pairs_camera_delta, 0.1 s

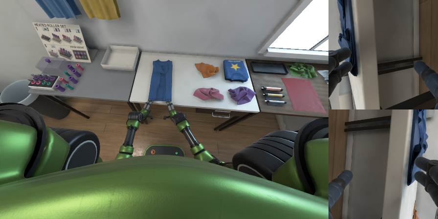R 39 -22 935, -30 -61 73, -14 -73 -67, 90, tips 0 -54 146, 12 53 147, -12 53 147. L -120 -27 939, 38 -58 72, -18 72 67, 91, tips 0 54 145, 12 -54 146, -12 -54 147. Base. Head 3 66. Camera 1600, 0 -41 -91

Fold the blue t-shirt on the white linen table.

R: position x=+0 y=-11 z=-4 grip=-1 thumb thumb_x=+0 thumb_y=+0 thumb_z=+0 middle middle_x=+0 middle_y=+0 middle_z=+0 | L: position x=+1 y=-12 z=-4 rotation rx=+0.1 ry=+0.0 rz=+0.0 grip=-1 thumb thumb_x=+0 thumb_y=+0 thumb_z=+1 index index_x=+0 index_y=+0 index_z=+1 middle middle_x=+0 middle_y=+1 middle_z=+0
